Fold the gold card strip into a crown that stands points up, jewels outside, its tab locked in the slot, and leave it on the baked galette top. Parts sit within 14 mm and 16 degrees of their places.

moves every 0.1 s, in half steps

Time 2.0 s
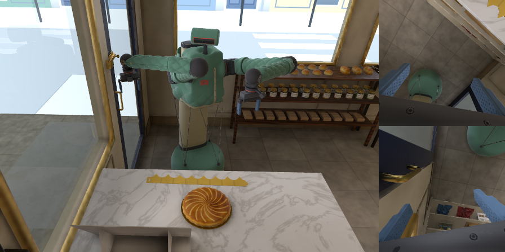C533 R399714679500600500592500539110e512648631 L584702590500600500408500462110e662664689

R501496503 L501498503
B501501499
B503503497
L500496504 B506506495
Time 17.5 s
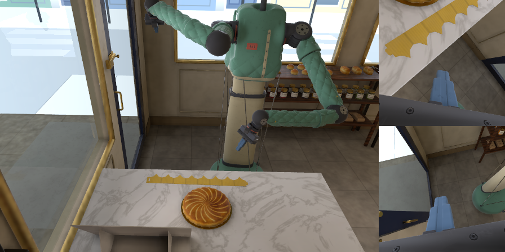C533 R448615691501578563600499501000e534598573 L567738550452587486443482580000e713702594

R502488511540496496500
R502486511540496496500
R502486511540496496500e530620494
R501486509540496496500e527618502
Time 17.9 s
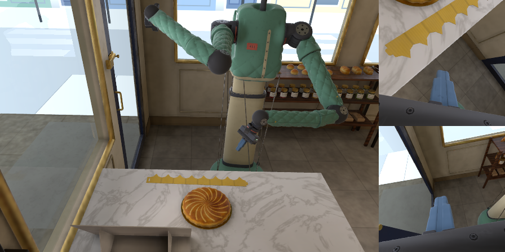C533 R448613692500557582600496503000e536620571 L567739549452587486443482580000e713702594

R502486507540498496500e526622506
R502484507540498496500
R502484505541498494500
R503482503541498494500
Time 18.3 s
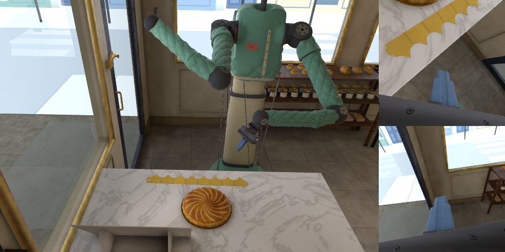C533 R448611693500532595600492503000e538642573 L567738549452587486443482580000e713702594

R503484503541498494500
R502482501540500496500
R503482499541500494500
R501482496541500494500e518612543
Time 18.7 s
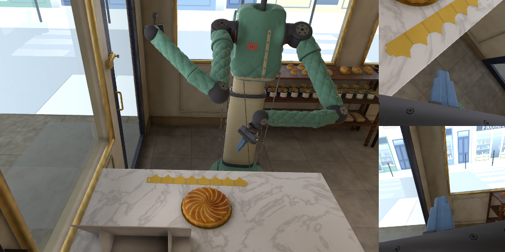C533 R448608693500504600599488501000e539665579 L567738549452587486443482580000e713702594

R501482496541500494500
R502480494538502495500
R502480490541502494500
R501480487541502494500
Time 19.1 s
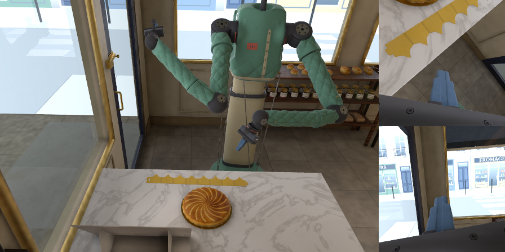C533 R448604691500475597599484496000e539686589 L567738550452587486443482580000e713702594

R501482485539502494500
R500480483538504495500
R502480479540504496500
R502482473541504494500
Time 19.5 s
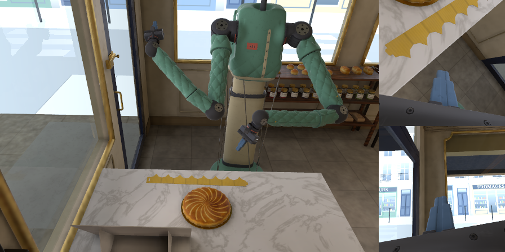C533 R447601687501449586598483489000e538705604 L567738549452587486443482580000e713702594

R503482471541504494500e506584579
R502482467541504494500
R504484463540504496500
R506486457540504496500
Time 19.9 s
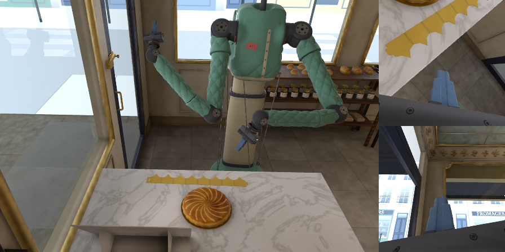C533 R447598679500427569597483481000e537721620 L567738549452587486443482580000e713702594

R505488453542504497500
R507490447542506497500
R509492443539506498500
R511494438539506498500
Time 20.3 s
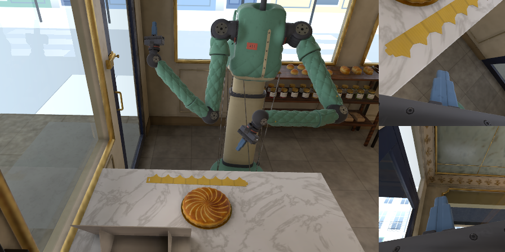C533 R448597668501411545596487474000e535735640 L567738550452587486443482580000e713702594

R513496432541506499500e492546593
R515500427541508499500
R518504419540508501500
R520508415540508502500
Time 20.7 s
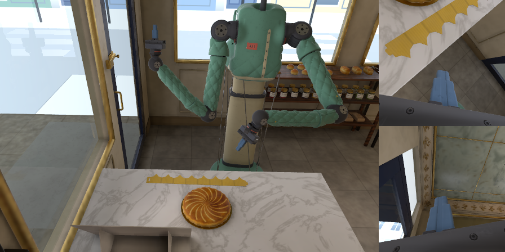C533 R451597653502402518594495466000e533743659 L567738549452587486443482580000e713702594

R518510419538508502500
R514506447525506501500
hold
hold
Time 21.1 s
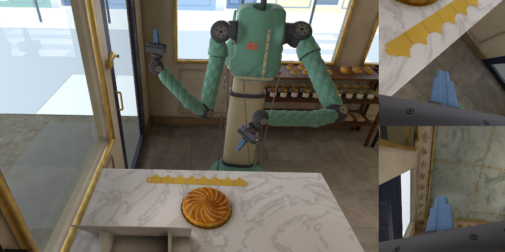C533 R453599641503400500593502462000e530747672 L567738550452587486443482580000e713702594

hold
hold
hold
R504494506
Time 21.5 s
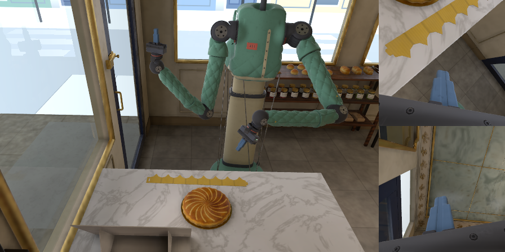C533 R453599641503400500593503462000e530747672 L567739549452587486443482580000e713702594

R506492507
hold
hold
hold
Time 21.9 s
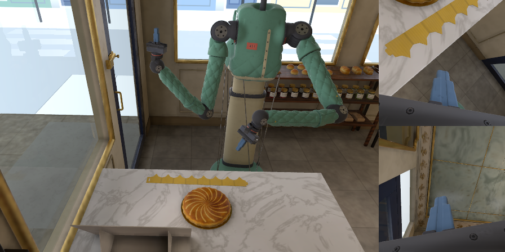C533 R453599642503400500593503462000e530747672 L567738550452587486443482580000e713702594

R512506464516504502500 L502500494497500497500
R520516424531508503500e480510563 L505504487493502495500
R525526402539510504500e473510575 L504506484492504493500
R527532397539510504500e466506577 L505506482492506493500
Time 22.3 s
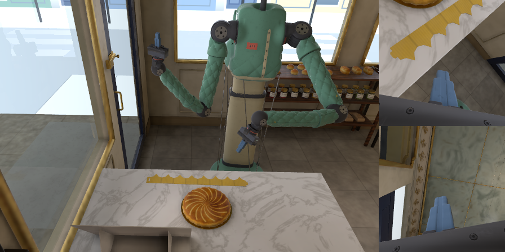C533 R457603626504402480590512459000e526748682 L567740547456588483444487582000e712701593

R527538395539510504500e457502578 L505508481490506492500
R529542391541512505500e451498578 L507510477488504491500
R530546394540512507500e444492573 L507510477489504489500
R529552391541514509500e434486571 L506508474489506489500
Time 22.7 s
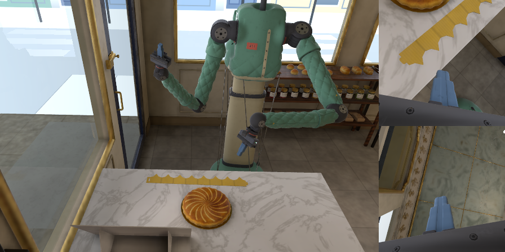C533 R462612604505411454586527457000e518748698 L568742542461589478447497585000e711699591

R525556396539514509500 L505510476489506489500
R525560396539514509500 L505512476487506489500
R524566398539512509500 L505512476485506488500
R523570402539512511500 L505512476485508488500
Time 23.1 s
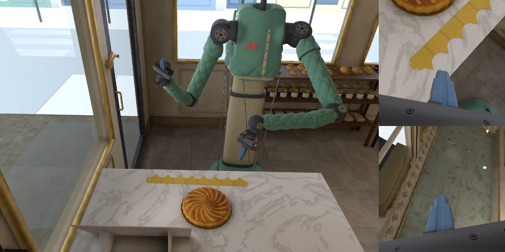C533 R466625583505427432580543459000e503744711 L569745536467590472451509587000e708697588

R521576407539512511500 L506512474487508489500
R519580411538512512500 L506510474485506488500
R518584413540512513500 L507512477485506488500
R515588416539512515500 L507514477486508486500
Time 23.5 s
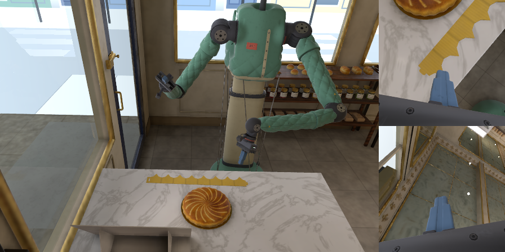C533 R469642564504448415573560466000e481732722 L570749531473590465457522588000e706695586

R511592421539512515500 L507512477484508485500
R510598424538512517500 L504512478483508487500
R507598432538510517500e358364486 L504514478483508487500
R505602438538508517500e368360469 L505514481484508485500
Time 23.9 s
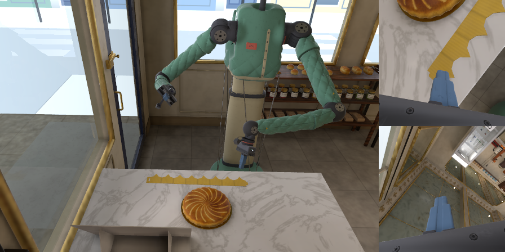C533 R471663549501471404563575479000e453709724 L570752526480588456465535587000e703693584

R501606442538506519500e382360455 L505512482484508485500
R499610448537506521500e402370443 L506512483485508488500
R496610455537504521500e422384436 L506512483485506488500
R494610461537502521500e439400430 L506510485483506487500
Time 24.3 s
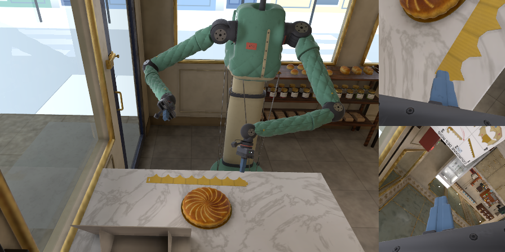C533 R470686538500496400551586497000e433684715 L571755522486584448473547584000e701692582

R488614465537500521500e454418429 L502510488484508485500
R486614469537500521500e468436428 L502510488486508486500
R485614473535498520500e479452428 L502510490485508488500
R483614476534496522500 L504510491485506488500
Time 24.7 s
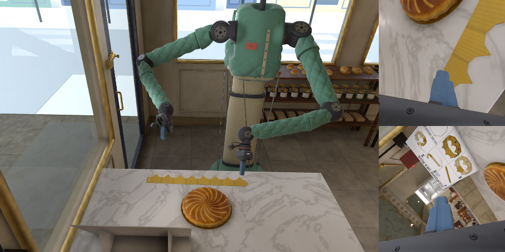C533 R466710531499521402538591519000e426670703 L571758519490579440483558580000e698691581

R482614480536494523500 L505510491487506489500
R481612482537492521500 L503508493487506489500
R477614483535492520500 L502508494487506489500
R476616484535492520500 L501506496487506489500
